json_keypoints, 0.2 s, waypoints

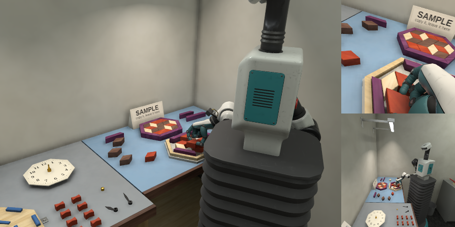R 273 -236 65, 21 37 -91, 88 -48 1, 19, tips 17 23 107, 17 69 108, 7 45 63, -10 42 56, -22 41 51. Base. Camera -64 926 730, 33 -86 -39, -93 -37 2
{"arm": {"points": [247.7, -280.1, 173.9, 255.5, -226.5, 65.0, 290.2, -245.4, 65.3], "thumb": [16.6, 23.0, 106.7], "index": [16.9, 69.4, 107.6], "middle": [6.5, 45.5, 62.6], "ring": [-9.9, 42.1, 56.0], "little": [-21.8, 41.3, 50.8]}, "base": [0.0, 0.0, 0.000]}

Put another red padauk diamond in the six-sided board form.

{"arm": {"points": [247.0, -279.9, 170.4, 261.1, -229.8, 61.6, 282.6, -241.4, 61.7], "thumb": [16.4, 28.0, 105.4], "index": [18.0, 62.5, 105.3], "middle": [6.6, 44.7, 63.3], "ring": [-10.0, 42.3, 55.9], "little": [-21.0, 40.4, 51.5]}, "base": [0.7, -0.1, 0.000]}
